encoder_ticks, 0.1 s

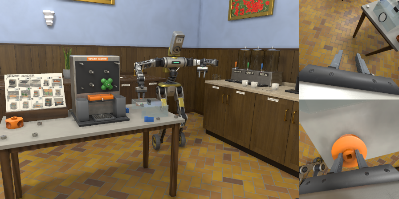R joints 76 67 -98 63 95 -68 -9, 444 -533 69, 1 -1 -100, 7 -100 1, 37. L joints 90 58 -84 122 72 -61 34, 479 142 286, 53 -36 -77, -56 -83 0, 40. Torso joints 405. Base. Camera 2673 -1188 565, -93 31 -21, 31 95 2
2909,2815,928,2766,3126,1277,1946,37,3068,2711,1094,3435,2864,1356,2435,40,405,0,0,2048

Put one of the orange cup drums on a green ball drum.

2912,2818,929,2771,3124,1273,1948,0,3068,2711,1094,3435,2864,1356,2435,40,405,0,0,2048
